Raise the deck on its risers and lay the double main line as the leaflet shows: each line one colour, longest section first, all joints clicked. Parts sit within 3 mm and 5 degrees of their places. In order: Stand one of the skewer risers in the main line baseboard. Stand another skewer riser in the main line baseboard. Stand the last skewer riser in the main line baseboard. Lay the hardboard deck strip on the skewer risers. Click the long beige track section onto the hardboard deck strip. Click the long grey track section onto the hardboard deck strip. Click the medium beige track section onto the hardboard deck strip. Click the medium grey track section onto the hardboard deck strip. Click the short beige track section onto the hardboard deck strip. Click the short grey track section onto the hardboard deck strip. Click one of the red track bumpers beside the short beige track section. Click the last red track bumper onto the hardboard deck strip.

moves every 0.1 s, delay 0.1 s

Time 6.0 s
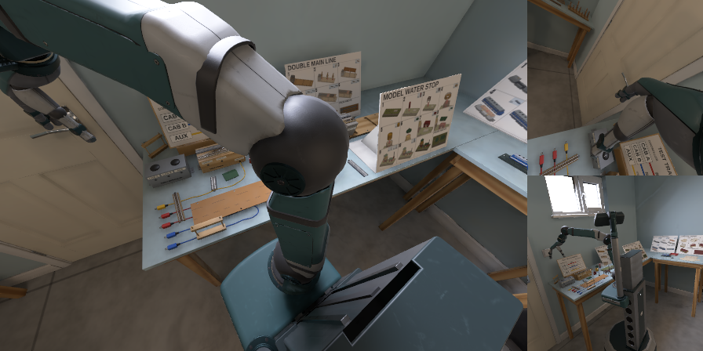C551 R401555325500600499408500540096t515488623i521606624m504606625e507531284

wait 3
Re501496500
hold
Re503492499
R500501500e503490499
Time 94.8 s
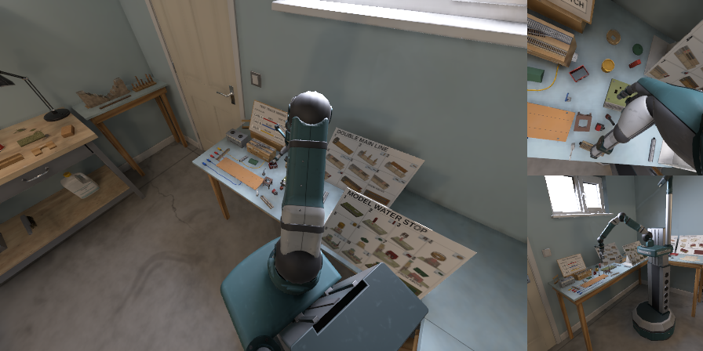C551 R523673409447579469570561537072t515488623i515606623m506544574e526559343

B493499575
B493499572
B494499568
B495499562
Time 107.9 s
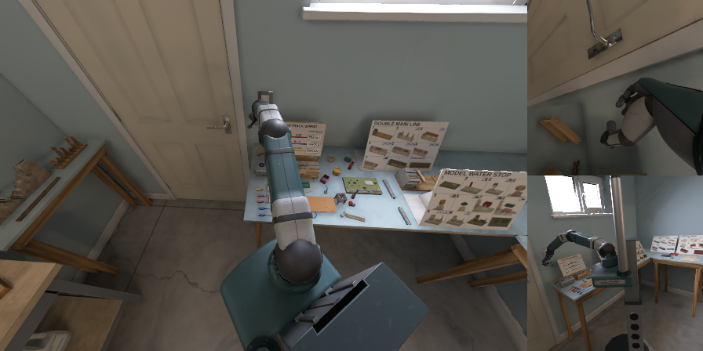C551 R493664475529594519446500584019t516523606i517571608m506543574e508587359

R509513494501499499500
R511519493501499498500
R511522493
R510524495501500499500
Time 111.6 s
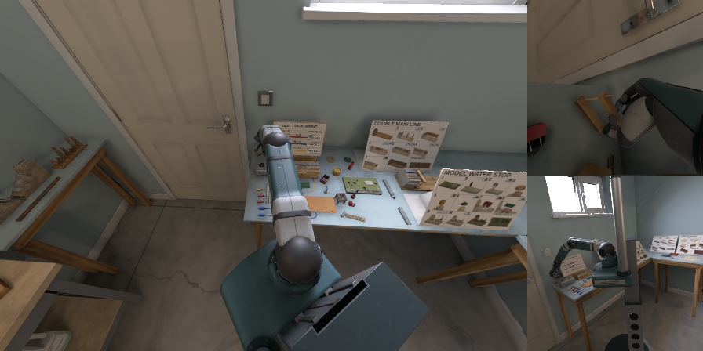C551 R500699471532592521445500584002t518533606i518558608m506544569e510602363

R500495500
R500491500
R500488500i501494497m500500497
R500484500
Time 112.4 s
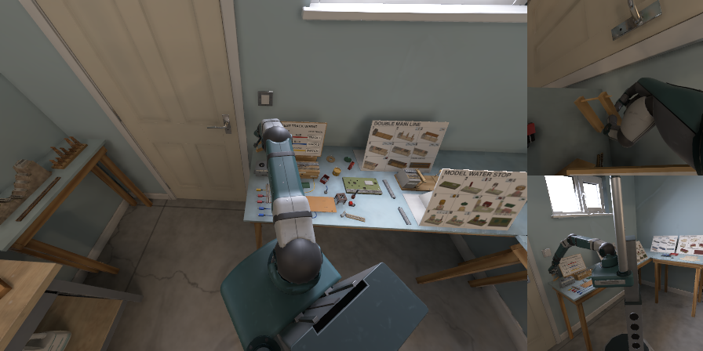C551 R500688471532592521445500584003t518533607i518558609m506544563e510594361

hold
hold
hold
R499494498500499499500
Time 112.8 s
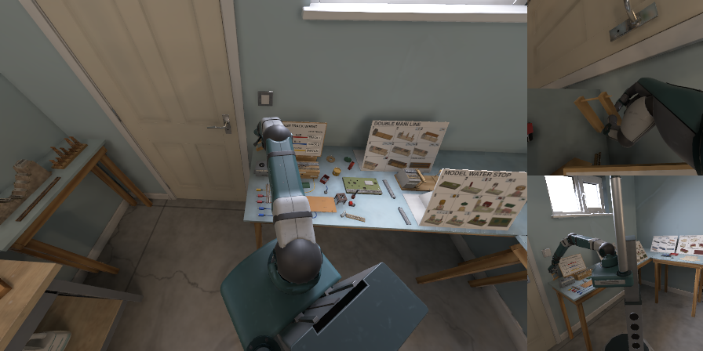C551 R500688471532592521445500584003t518533607i518558609m506545563e510594361

R497487496501498499500
R493479492502497499500
R491474488503496498500
R490471486503495497500
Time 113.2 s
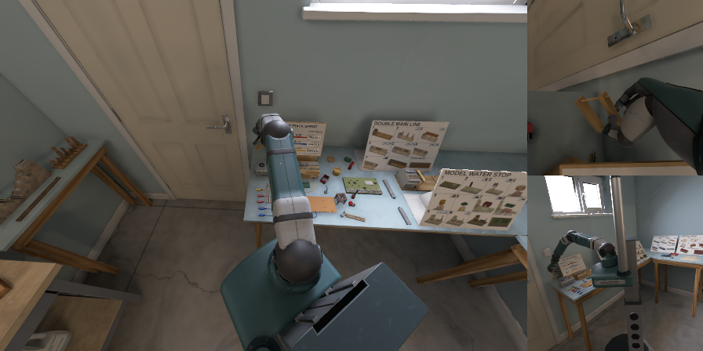C551 R497680468533591525442499581003t518533607i518558609m506545563e509585358

R490471486502495497500
R491472486502496498500
R492472485502496498500
R493471484503496498500
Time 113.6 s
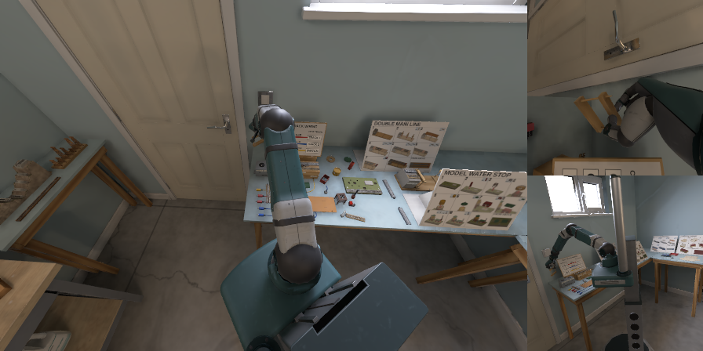C551 R493667462534589531436498577003t518533607i518558609m506545563e508572352

R494471484503497498500
R497471484502497498500
R499471484502498498500
R500471484502498499500
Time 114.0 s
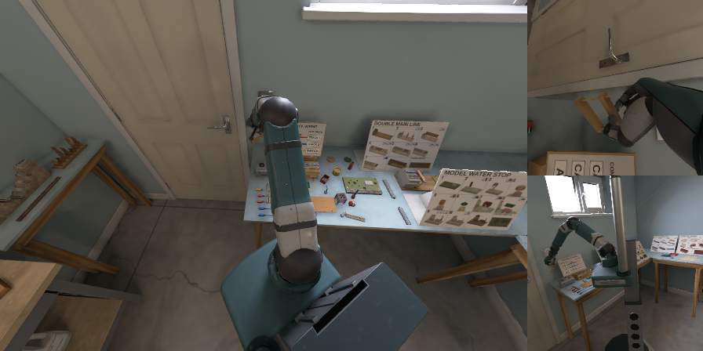C551 R492656456535587536433497574003t518533607i518558609m506545563e508564346

R502471483
R505472483501499499500
R507473483502500499500
R510474484502501500500
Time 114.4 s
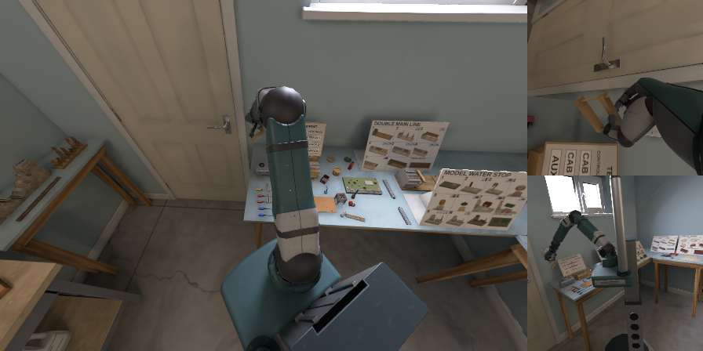C551 R493644449536585539432495573003t518533607i518558609m506545563e509554337

R513475484502502500500
R516477483502502500500
R519478483502503501500
R521480483501504501500
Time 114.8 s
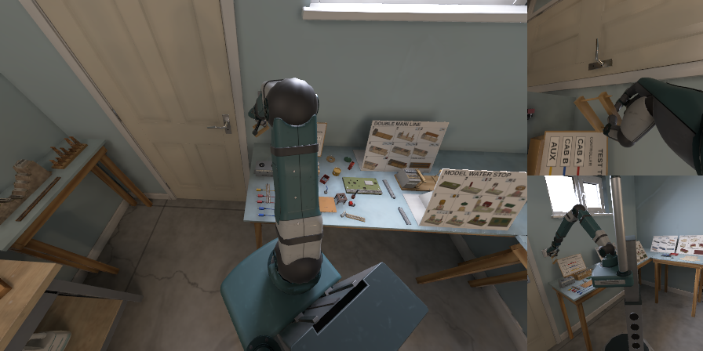C551 R498634442536584541433492574003t518533607i518558609m506545563e512545327

R523482483501504501500
R525485484502505501500
R527487484502506502500
R528489485502506502500
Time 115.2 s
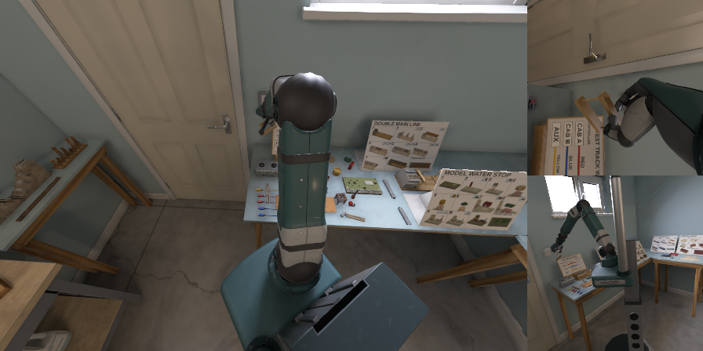C551 R508626434537583541439489578003t518533607i518558609m506545563e515539318

R529491485502506501500
R530494485502507501500
R530496485502507502500
R531498485502508502500
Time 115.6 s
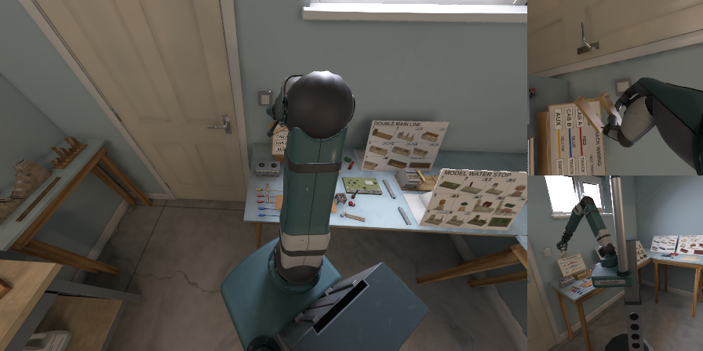C551 R521623427539583540448484584003t518533607i518558609m506545563e519535308

R531499485502508502500
R531502485502508502500
R531503485502508502500
R531504486502508502500
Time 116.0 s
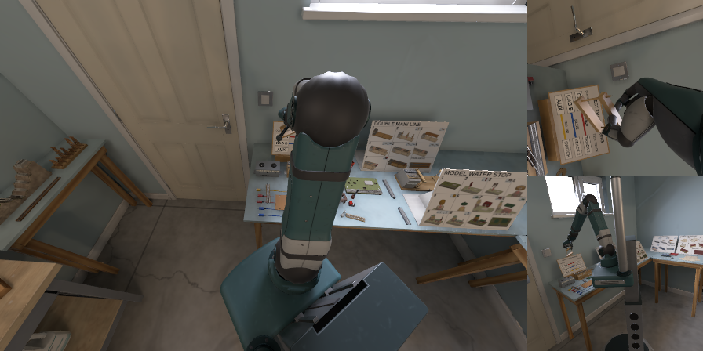C551 R532623421540583538457480588003t518533607i518558609m506545563e521534304

R531505486501508502500
R531507486501508502500
R531508486502508502500
R531508486502508501500
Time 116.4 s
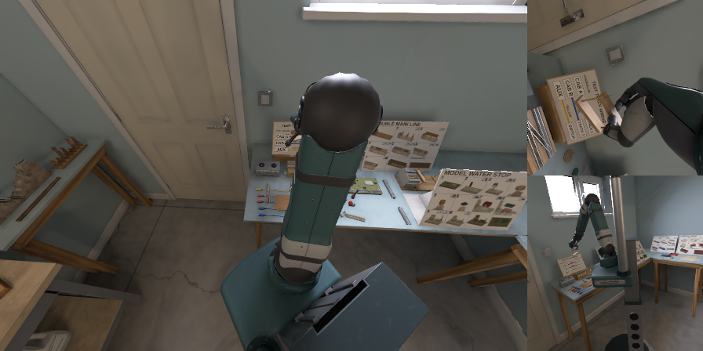C551 R545626415542584535469477592003t518533607i518558609m506545563e523533301

R529508487502508501500
R518505492501505501500
hold
R502500499
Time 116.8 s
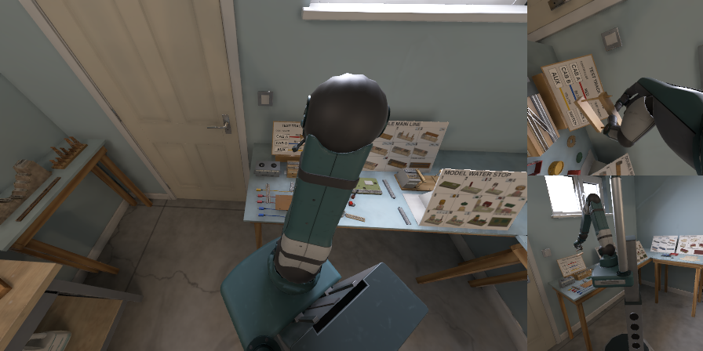C551 R553628410543584534477474594003t518533607i518558609m506545563e524533301

hold
hold
hold
R512504495501504501500
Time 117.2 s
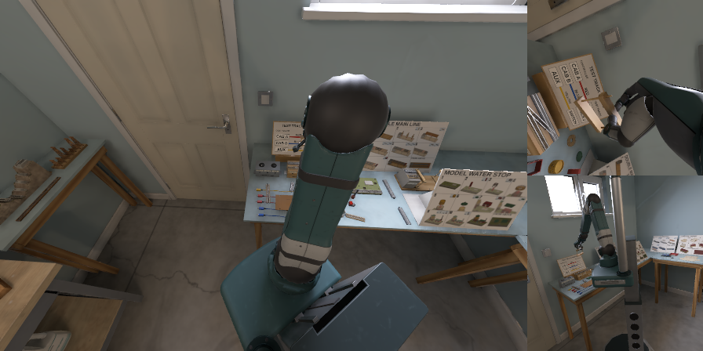C551 R554628410544584533477474594003t518533607i518558609m506545563e524533301

R523509489502507502500
R528512486502508502500
R529512486501508502500
R529512487501508502500t498503498
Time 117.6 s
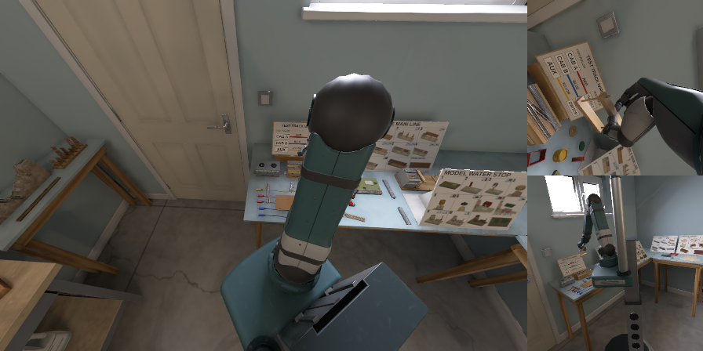C551 R563632406544584531487472595003t518533607i518558609m506545563e526533301

R528513486501508501500
R529513486502508501500
R529513486502508502500
R528514486501508502500
